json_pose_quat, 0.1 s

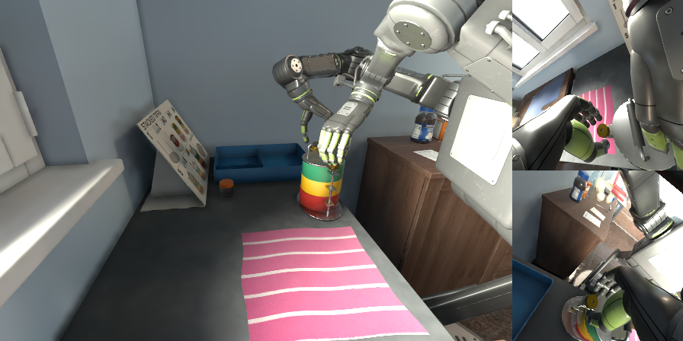R 415 -206 186, 5 1 -100, -98 -18 -5, 36, tips 15 22 124, 21 72 125, 4 72 126, -13 72 121, -28 74 109. L 368 -65 187, -5 -3 -100, -76 -65 5, 36, tips 15 -22 124, 21 -72 125, 4 -72 125, -12 -73 122, -28 -74 110. Base. Camera 456 565 420, 17 -90 -41, -98 -18 -1
{"right": {"position": [0.415, -0.206, 0.186], "rotation": [0.018, -0.768, 0.640, -0.015], "gripper": 0.036, "thumb": [0.015, 0.022, 0.124], "index": [0.021, 0.072, 0.125], "middle": [0.004, 0.072, 0.126], "ring": [-0.013, 0.072, 0.121], "little": [-0.028, 0.074, 0.109]}, "left": {"position": [0.368, -0.065, 0.187], "rotation": [0.023, 0.907, -0.419, -0.016], "gripper": 0.036, "thumb": [0.015, -0.022, 0.124], "index": [0.021, -0.072, 0.125], "middle": [0.004, -0.072, 0.125], "ring": [-0.012, -0.073, 0.122], "little": [-0.028, -0.074, 0.110]}, "base": [0.000, 0.000, 0.000]}

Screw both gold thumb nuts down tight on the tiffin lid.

{"right": {"position": [0.415, -0.207, 0.181], "rotation": [0.017, -0.768, 0.640, -0.019], "gripper": 0.029, "thumb": [0.015, 0.028, 0.123], "index": [0.021, 0.070, 0.125], "middle": [0.004, 0.071, 0.125], "ring": [-0.013, 0.068, 0.121], "little": [-0.028, 0.069, 0.109]}, "left": {"position": [0.370, -0.065, 0.180], "rotation": [0.026, 0.907, -0.419, -0.019], "gripper": 0.029, "thumb": [0.015, -0.027, 0.123], "index": [0.021, -0.069, 0.125], "middle": [0.004, -0.070, 0.125], "ring": [-0.012, -0.067, 0.122], "little": [-0.028, -0.070, 0.110]}, "base": [0.000, 0.000, 0.001]}
